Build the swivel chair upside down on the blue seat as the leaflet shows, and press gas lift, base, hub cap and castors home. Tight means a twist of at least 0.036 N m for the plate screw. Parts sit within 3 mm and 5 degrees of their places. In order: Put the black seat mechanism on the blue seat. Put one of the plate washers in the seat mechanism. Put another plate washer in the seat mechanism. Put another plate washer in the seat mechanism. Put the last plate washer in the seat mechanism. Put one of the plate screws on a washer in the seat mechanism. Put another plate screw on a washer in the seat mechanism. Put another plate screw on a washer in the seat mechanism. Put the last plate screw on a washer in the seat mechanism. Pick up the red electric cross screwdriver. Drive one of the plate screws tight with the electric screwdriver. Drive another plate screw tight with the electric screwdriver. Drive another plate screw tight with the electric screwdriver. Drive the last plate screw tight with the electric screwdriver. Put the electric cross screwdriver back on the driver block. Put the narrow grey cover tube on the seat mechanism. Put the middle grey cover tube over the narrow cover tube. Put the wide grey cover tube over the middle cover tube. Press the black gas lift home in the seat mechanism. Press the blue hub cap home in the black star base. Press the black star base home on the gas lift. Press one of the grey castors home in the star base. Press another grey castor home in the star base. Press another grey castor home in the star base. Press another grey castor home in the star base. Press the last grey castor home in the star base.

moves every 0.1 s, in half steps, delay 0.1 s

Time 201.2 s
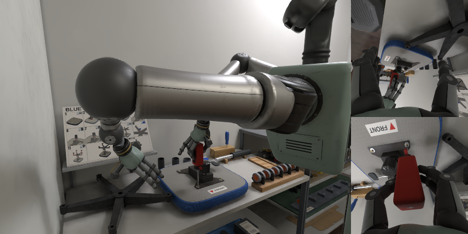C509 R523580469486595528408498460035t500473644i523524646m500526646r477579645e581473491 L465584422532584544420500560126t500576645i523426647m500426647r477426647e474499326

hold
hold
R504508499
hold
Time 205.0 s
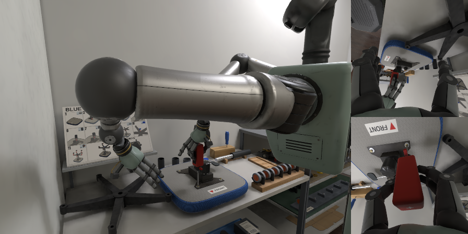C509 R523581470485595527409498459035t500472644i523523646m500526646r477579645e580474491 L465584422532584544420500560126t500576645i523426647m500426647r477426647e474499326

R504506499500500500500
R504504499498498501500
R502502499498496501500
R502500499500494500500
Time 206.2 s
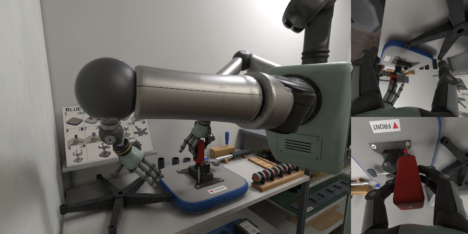C509 R525575469484595525412498453035t500472644i523524646m500526646r477579645e585469492 L465584422532584544420500560126t500576645i523426647m500426647r477426647e474499325

R592468521495504497500e573476541
R597484541498504499500e583488547
R593500556502506499500e581500547
R575512559504504501500e569510542
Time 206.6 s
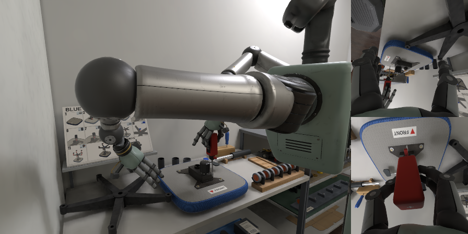C509 R543569474486596523410498456035t500472644i523524646m500526646r477579645e600464501 L465584422532584544420500560126t500576645i523426647m500426647r477426647e474499326

R553518552505502503500e550516532
R530518536e528514520
R515512519502502499500
R506504507
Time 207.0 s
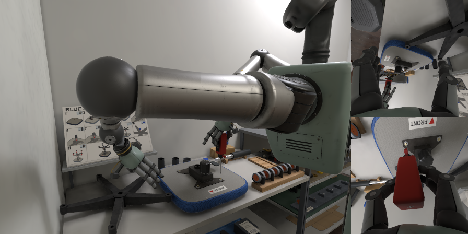C509 R555573485485595526409497458035t500472644i523524646m500526646r477579645e612466508 L465584423532584544420500560126t500576645i523426647m500426647r477426647e474499326

hold
hold
hold
R504502499
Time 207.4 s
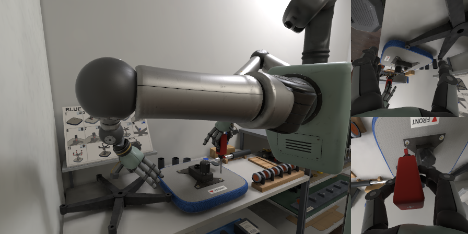C509 R555574486486595527409498458035t500472644i523524646m500526646r477579645e612467508 L465584422532584544420500560126t500576645i523426647m500426647r477426647e474499326

R504508499501500502500
R504516499
R503516497501500502500
R503512497501500502500
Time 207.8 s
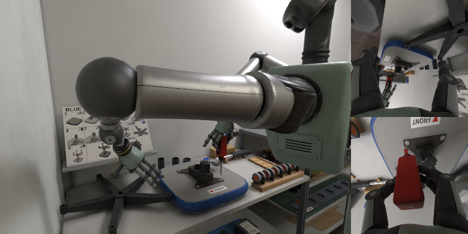C509 R556577486485595527409497458035t500472644i523524646m500526646r477579645e611468509 L465584422532584544420500560126t500576645i523426647m500426647r477426647e474499326

R502506499
R502504499
R504504499
R504506499
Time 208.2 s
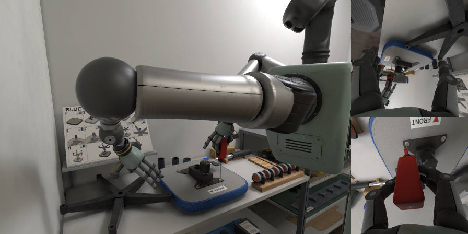C509 R556579486484595527409497458035t500472644i523524646m500526646r477579645e610470509 L465584422532584544420500560126t500576645i523426647m500426647r477426647e474499326

R502506499
R502506499
R504506499
R504508499
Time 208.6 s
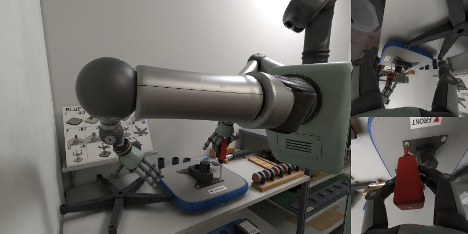C509 R555580486484595528409497458035t500472644i523524646m500526646r477579645e609471510 L465584422532584544420500560126t500576645i523426647m500426647r477426647e474499326

R504510499
hold
hold
hold
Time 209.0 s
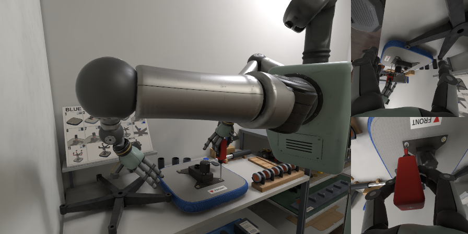C509 R555580486484595528409497458035t500473644i523524646m500526646r477579645e609471510 L465584422532584544420500560126t500576645i523426647m500426647r477426647e474499326

hold
hold
hold
hold
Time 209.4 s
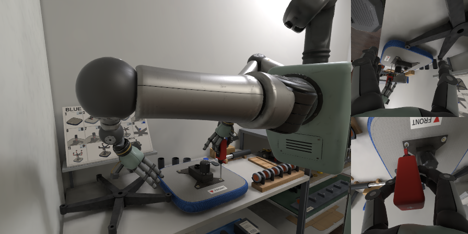C509 R555580486484595528409497458035t500473644i523524646m500526646r477579645e609472510 L465584422532584544420500560126t500576645i523426647m500426647r477426647e474499326

R504508501
hold
R504508499
hold
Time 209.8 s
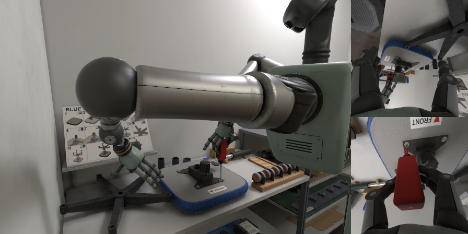C509 R555581486484595528409497458035t500473644i523524646m500526646r477579645e609472510 L465584422532584544420500560126t500576645i523426647m500426647r477426647e474499326

hold
hold
R504508501
hold
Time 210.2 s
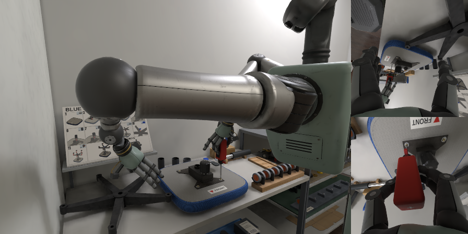C509 R555581486484595528409497458035t500473644i523524646m500526646r477579645e609472510 L465584422532584544420500560126t500576645i523426647m500426647r477426647e474499326

hold
hold
hold
hold
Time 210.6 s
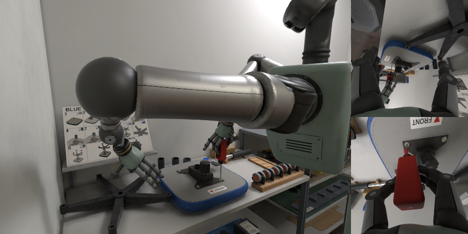C509 R555581486484595527409497458035t500473644i523524646m500526646r477579645e609472510 L465584422532584544420500560126t500576645i523426647m500426647r477426647e474499326

hold
hold
R504506499
hold
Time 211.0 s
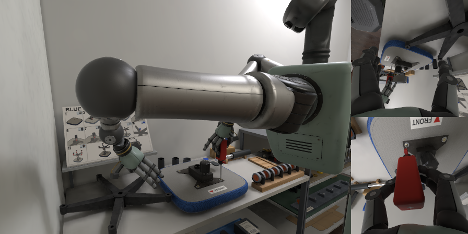C509 R555581486484595527409497458035t500473644i523524646m500526646r477579645e609472510 L465584422532584544420500560126t500576645i523426647m500426647r477426647e474499326

R504506499
hold
hold
hold
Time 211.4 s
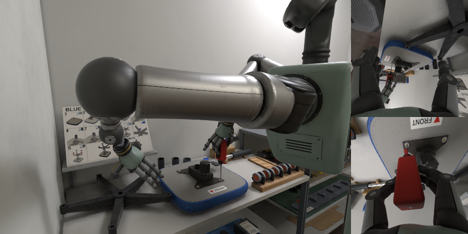C509 R555581486484595527409497458035t500473644i523524646m500526646r477579645e609472510 L465584422532584544420500560126t500576645i523426647m500426647r477426647e474499326

R504506499
hold
hold
R504506501
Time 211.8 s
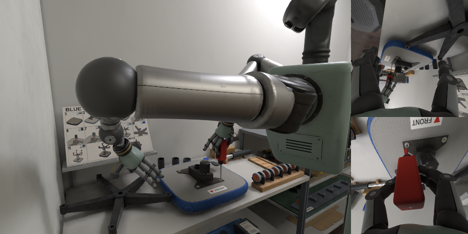C509 R556581486484595528409497458035t500473644i523524646m500526646r477579645e609472510 L465584422532584544420500560126t500576645i523426647m500426647r477426647e474499326

hold
hold
R504506499
hold
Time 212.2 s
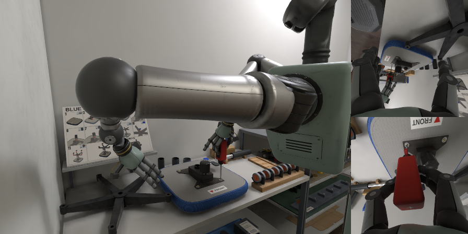C509 R556581486484595527409497458035t500473644i523524646m500526646r477579645e609472510 L465584422532584544420500560126t500576645i523426647m500426647r477426647e474499326

hold
hold
hold
hold
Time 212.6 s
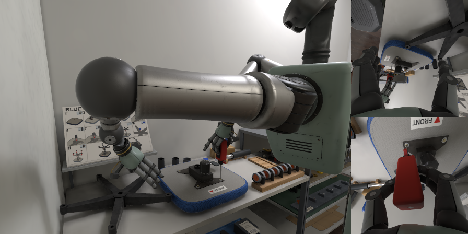C509 R556581486484595527410497457036t500473644i523523646m500526646r477579645e609472510 L465584422532584544420500560126t500576645i523426647m500426647r477426647e474499326

hold
hold
hold
hold
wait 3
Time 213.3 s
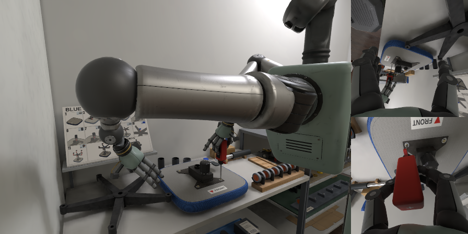C509 R556581486484595527410497457036t500472644i523523646m500526646r477579645e609472510 L465584422532584544420500560126t500576645i523426647m500426647r477426647e474499326

Rm500474490
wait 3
R504506499500502500500
R504504499500498500500
R504502499498496501500
R502500499498496501500
